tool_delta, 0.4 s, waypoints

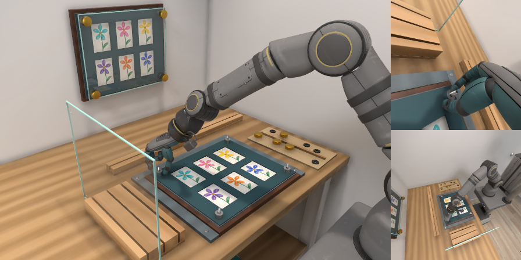R -83 476 701, 0 100 0, -98 0 22, 10, tips 13 24 104, 13 55 105, 5 38 52. Base. Camera 511, 1 45 89, 100 -2 0

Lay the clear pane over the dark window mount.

R500500466500500500505t500496500i500503500m500499508 B500500500
